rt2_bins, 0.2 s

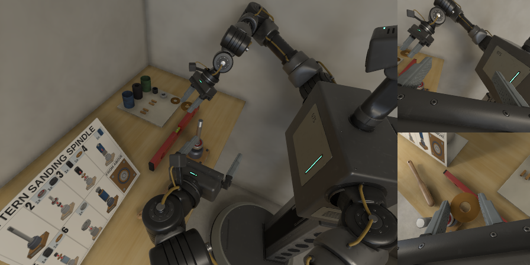R 548 -158 249, 49 36 -79, 59 -81 1, 52. L 432 150 400, -37 -93 -7, -92 36 14, 110. Camera 473 477 829, 1 -66 -75, -98 -15 11

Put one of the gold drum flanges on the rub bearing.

0 105 151 136 127 128 147 168 128 128 128 128 128 128 0
